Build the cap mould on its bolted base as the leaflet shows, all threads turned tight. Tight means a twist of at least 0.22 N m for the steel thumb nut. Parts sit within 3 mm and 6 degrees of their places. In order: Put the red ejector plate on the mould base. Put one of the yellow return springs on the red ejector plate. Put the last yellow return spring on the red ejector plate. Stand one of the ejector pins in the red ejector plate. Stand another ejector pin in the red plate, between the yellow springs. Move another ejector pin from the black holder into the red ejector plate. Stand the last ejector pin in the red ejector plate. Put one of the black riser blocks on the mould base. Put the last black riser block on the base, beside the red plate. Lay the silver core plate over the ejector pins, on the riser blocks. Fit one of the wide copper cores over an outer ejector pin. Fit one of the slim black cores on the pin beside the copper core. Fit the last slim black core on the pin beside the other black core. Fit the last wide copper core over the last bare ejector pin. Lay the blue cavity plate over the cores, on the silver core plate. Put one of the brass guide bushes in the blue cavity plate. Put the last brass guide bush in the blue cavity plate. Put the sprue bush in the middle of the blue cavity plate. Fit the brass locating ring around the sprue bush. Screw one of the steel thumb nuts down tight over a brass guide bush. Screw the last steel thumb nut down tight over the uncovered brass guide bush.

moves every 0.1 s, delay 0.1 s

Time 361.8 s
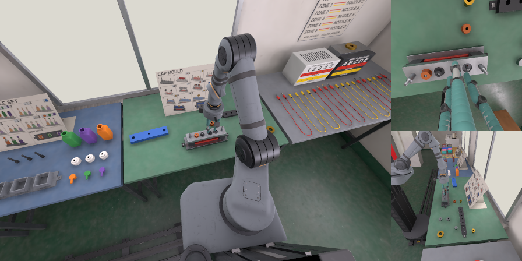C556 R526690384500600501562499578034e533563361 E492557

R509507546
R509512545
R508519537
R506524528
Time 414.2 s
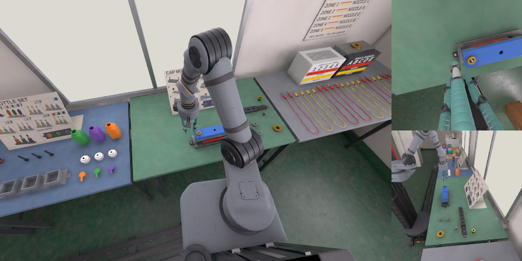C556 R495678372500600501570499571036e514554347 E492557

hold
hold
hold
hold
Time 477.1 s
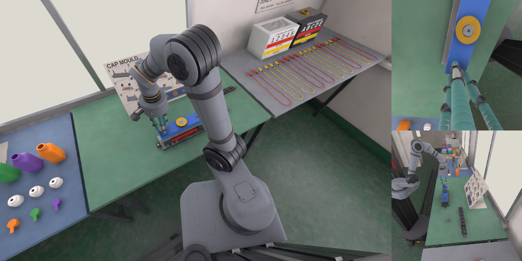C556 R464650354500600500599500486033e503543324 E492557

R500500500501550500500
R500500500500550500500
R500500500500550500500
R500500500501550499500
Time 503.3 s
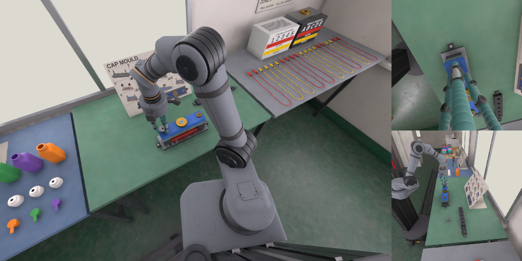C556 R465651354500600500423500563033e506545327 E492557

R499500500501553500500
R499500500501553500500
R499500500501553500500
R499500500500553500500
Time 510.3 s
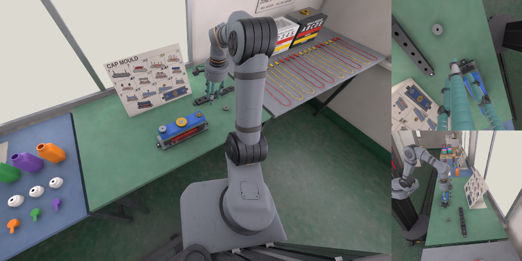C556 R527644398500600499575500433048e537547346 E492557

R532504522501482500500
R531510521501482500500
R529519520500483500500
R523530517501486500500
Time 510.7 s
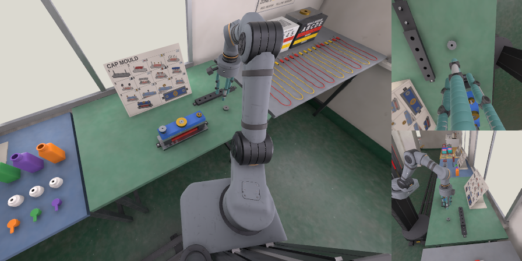C556 R540646408500600500590500457048e545552353 E492557

R517538512501491500500
R509536506501496499500
R503528502
R500520500501500500500
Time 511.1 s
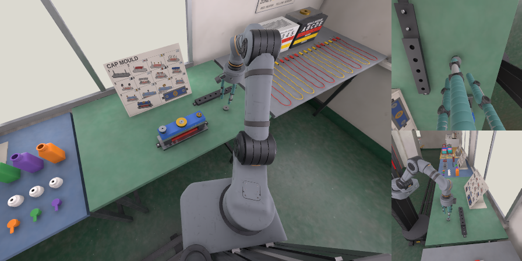C556 R548661413500600499596500471048e549560362 E492557

R500513500
R500507499
hold
hold
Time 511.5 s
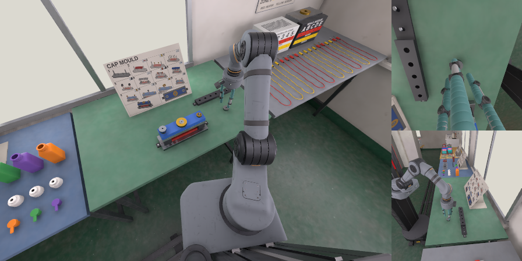C556 R548667413500600500596500471048e549562364 E492557

hold
R501503500
R501508499
R502515499
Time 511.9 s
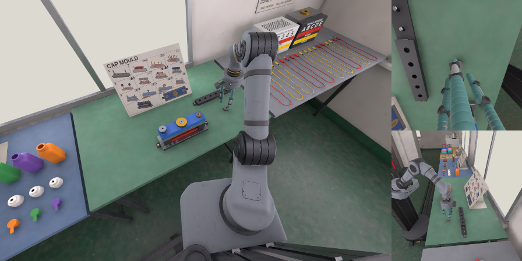C556 R548668413500600500596500471048e549562364 E492557

R502520499
R501518499
R500513500
R500509500
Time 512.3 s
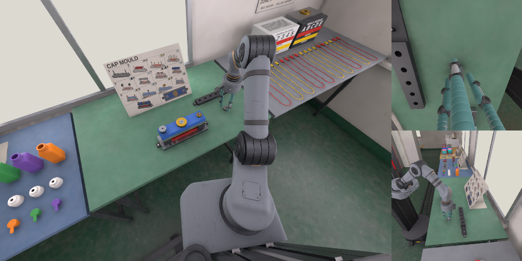C556 R549675413500600500596500471048e550565366 E492557

R500507500
R500504500
hold
R500500500
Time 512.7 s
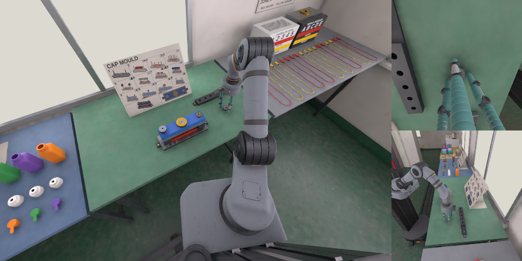C556 R549678413500600500596500471048e550567367 E492557

hold
R500500500500500500480
hold
hold
hold
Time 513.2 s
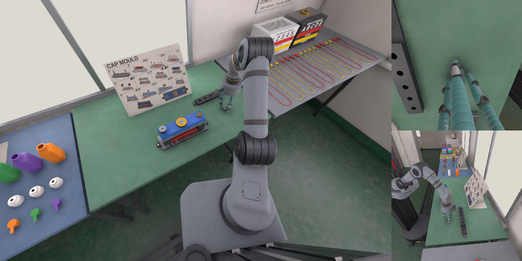C556 R549678413500600500596500471039e550567367 E492557

hold
hold
hold
R500500500500500500493
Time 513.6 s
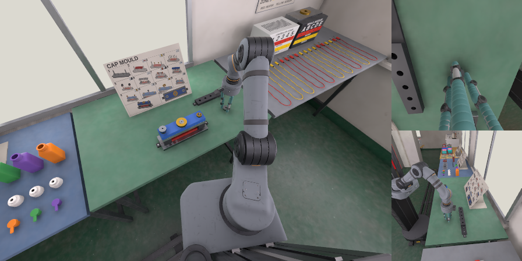C556 R549678413500600500596500471033e550567367 E492557

R500500500500500500504
hold
R500499500
R500495500
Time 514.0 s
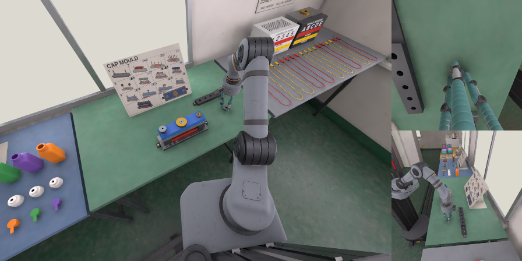C556 R549678413500600500596500471033e550567367 E492557

R499490499
R498481498
R495473496
R489469492500495500500
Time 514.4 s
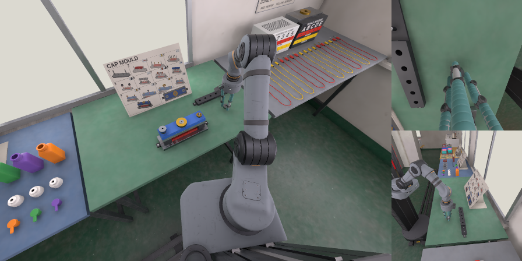C556 R548672412500600500596500471033e550564365 E492557

R483469487499489500500
R480474484499486500500
R478480483499484500500
R476485482499483500500
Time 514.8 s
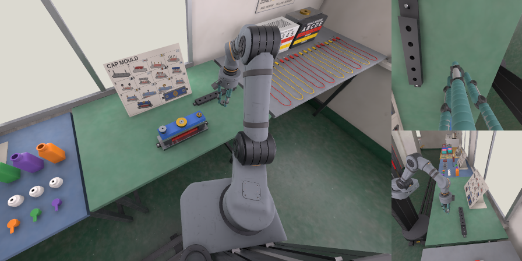C556 R541660407500600501599500487033e546555357 E492557

R475487481499483500500
R475487481499483500500
R476487481499483500500
R476487481499483500500
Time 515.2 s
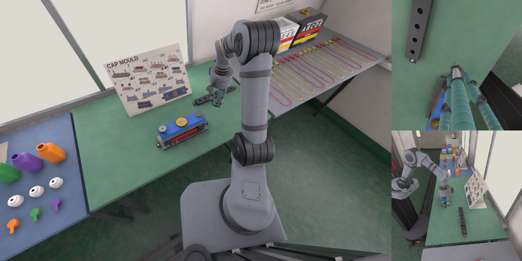C556 R530654398501600500599499513033e541550350 E492557

R476487481499483500500
R476487481499483500500
R476487481499483500500
R475487481500483500500
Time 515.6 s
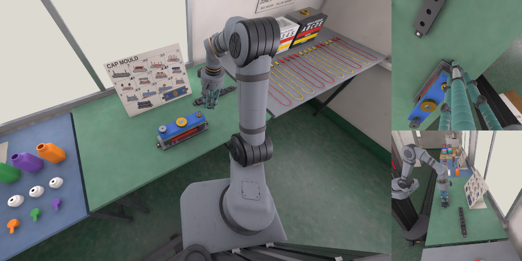C556 R520648390501600500592499539033e537545342 E492557

R475487481500484501500
R478490482499488500500
R481494485499492500500
R487502490499496500500
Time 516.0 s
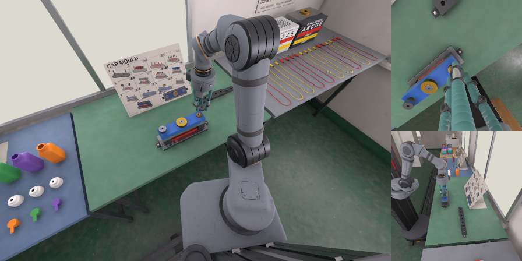C556 R510643381501600500582499557033e533542335 E492557

R494507496
R499505499
hold
hold
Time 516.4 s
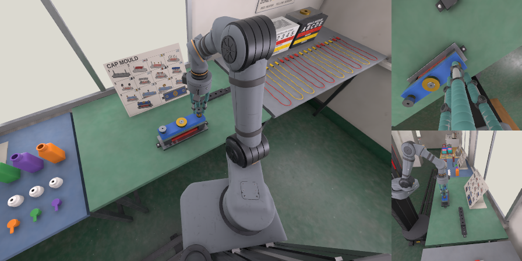C556 R507645379501600500581500559033e531542334 E492557

R500500500
hold
R500502500
R501503500
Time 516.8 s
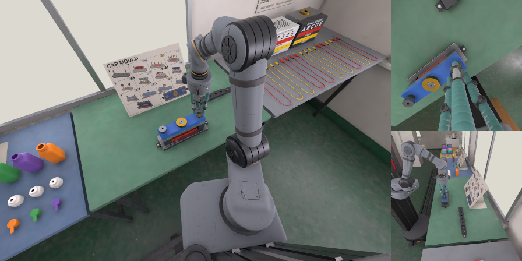C556 R507645379501600500581500559033e531542334 E492557

R501504500
R501505500
R500505500
R499504500
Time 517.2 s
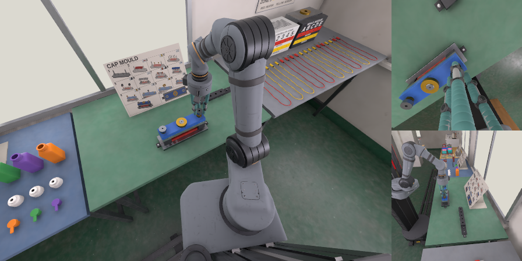C556 R508647379501600500581500559033e531543335 E492557

R499504500
R500505500
R500500500
hold
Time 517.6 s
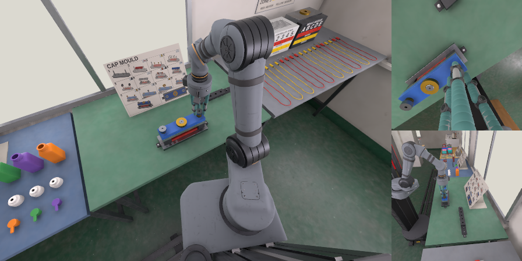C556 R508648380501600500581499559033e530543336 E492557

hold
hold
hold
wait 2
R499499501500500499500
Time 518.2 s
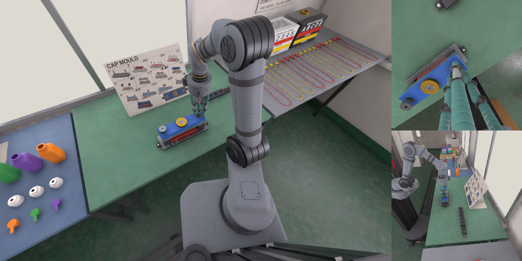C556 R508648379501600500581500559033e531543335 E492557

hold
hold
R501501500
hold
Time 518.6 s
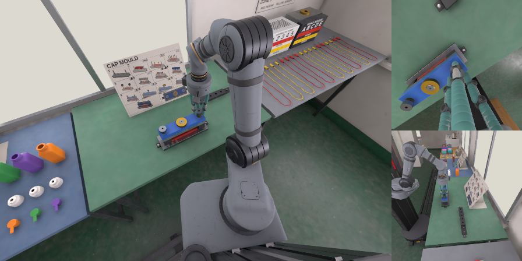C556 R507648380502600500581499559033e530543336 E492557

R500502500
R500503500
R500503499
R500503499
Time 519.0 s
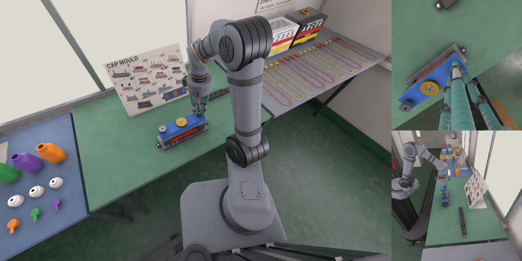C556 R508649380502600500581499559033e530543336 E492557

R499503500
hold
hold
R499501499500505500500
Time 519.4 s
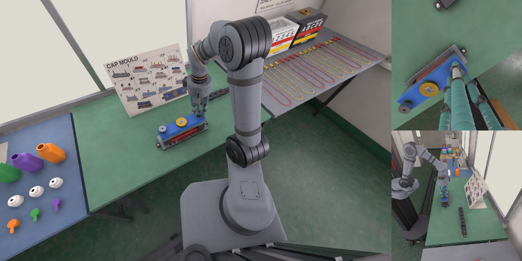C556 R508650380502600500581499559033e529543336 E492557

R499501499501513500500
R499501499501530499500
R499501499501546499500
R499501499501552500500
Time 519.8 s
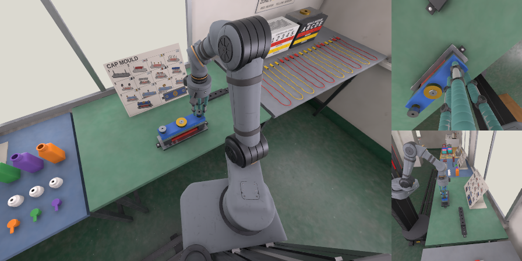C556 R508650380502600500592498539033e529543336 E492557

R499501499502553500500
R499501499502554499500
R499501500501554499500
R499501500501554499500
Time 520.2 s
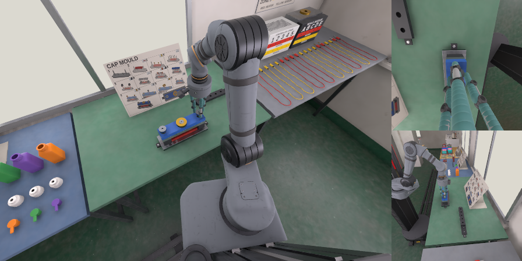C556 R508650380501600500592499461033e527543336 E492557

R499501500502554499500
R499501500502554499500
R499501500501553499500
R499501500501553499500
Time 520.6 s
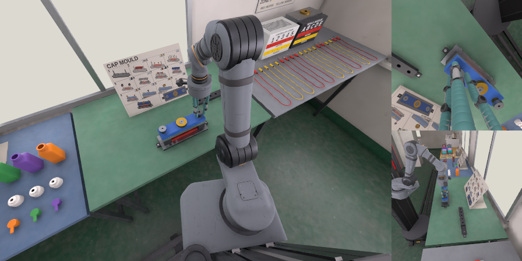C556 R508650380501600500535500406033e525542335 E492557

R499501500501554499500
R499501500501554499500
R499501500501553499500
R499501500502553499500
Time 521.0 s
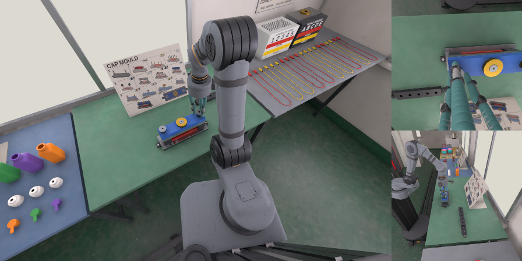C556 R508650380501600500456500410033e522542334 E492557

R499501500502550499500
R499500500501531499500
R499500500500511499500
hold
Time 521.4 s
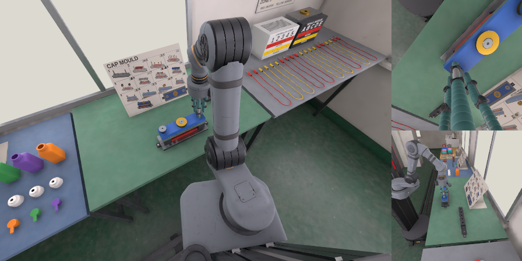C556 R508650380501600500410501456033e520542333 E492557

hold
R499501500500495499510
R499501500500487499509
R500501500499470500500
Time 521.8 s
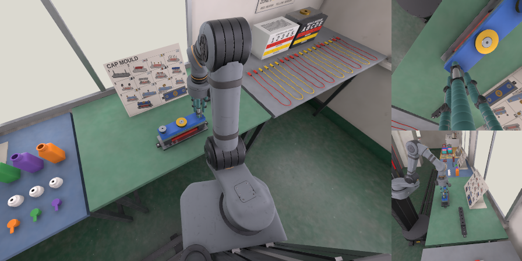C556 R507650380501600500411501455033e519542333 E492557

R501500500499455500500
R501500500499449500500
R500500500499448500500
R500500500499448500500
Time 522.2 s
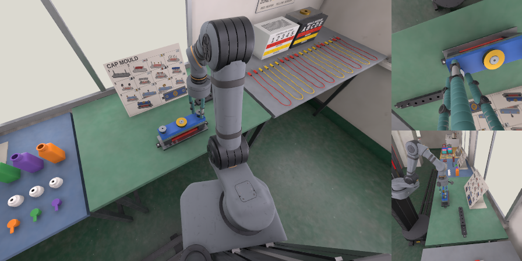C556 R507650380502600500452501412042e521542334 E492557

R500500500499448501500e510500503
R500500500499448501500
R501500501499448501500
R500500500498448500500
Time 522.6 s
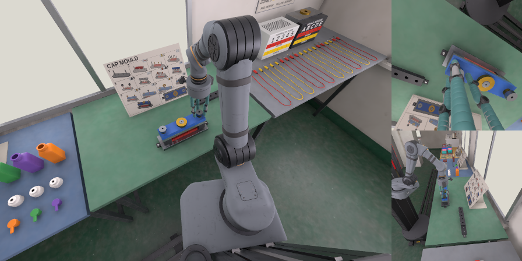C556 R507650380502600501529500404042e524542335 E492557

R500500500498448500500
R500500500499448501500
R500500500499448501500
R500500500499448500500
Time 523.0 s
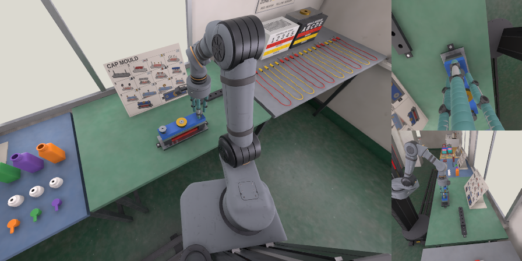C556 R508650380502600500589498454042e526543335 E492557

R500500500499448500500
R500500500498448500500
R500500500498448500500
R500500500498449501500
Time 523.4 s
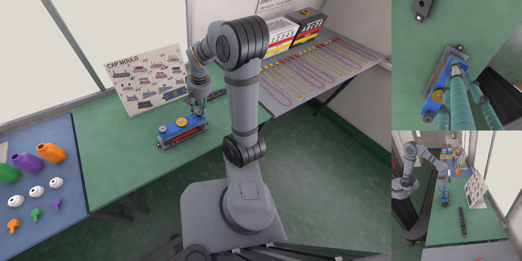C556 R507650380502600501595497532042e528543336 E492557

R500500500499448501500
R500500500499448500500
R500500500499448500500
R500500500498448500500
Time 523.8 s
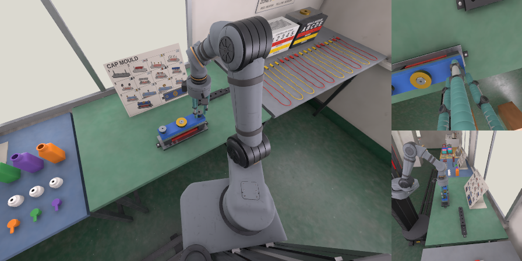C556 R507650380502600501544498590042e530544337 E492557

R500500500498448500500
R500500500499448500500
R500500500499448501500
R500500500499448501500
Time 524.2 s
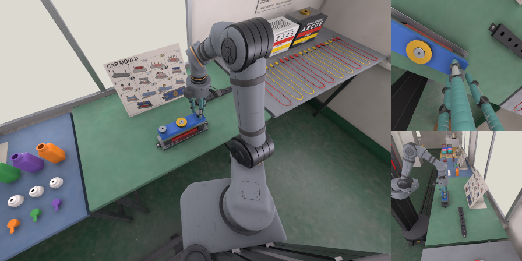C556 R507650379502600500467500594042e531544337 E492557

R500500500499448500500
R500500501499448500500
R500500500499451500500
R500500500499470500500
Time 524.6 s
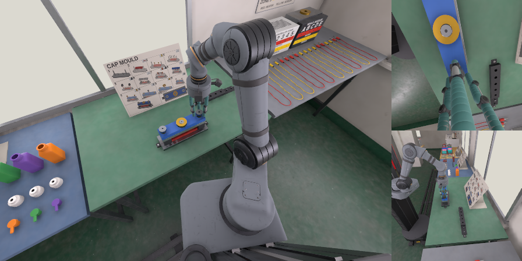C556 R507650380502600500409502542042e533545337 E492557

R501500500500490500500
hold
R500500500
R500500500500501500487
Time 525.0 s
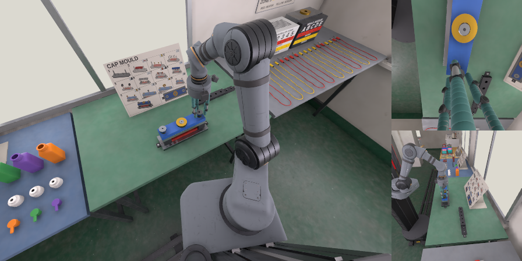C556 R508650379502600500401502516042e533545337 E492557

R500500500500506500500
R500500500500514500500
R500500500501529500500
R500500500501544500500
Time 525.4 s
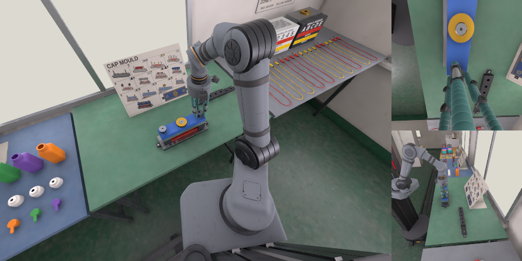C556 R507650379502600500404502526034e533545337 E492557

R500500500501550500500
R500500500501551500494
R500500500501552499500
R500500500501552499500
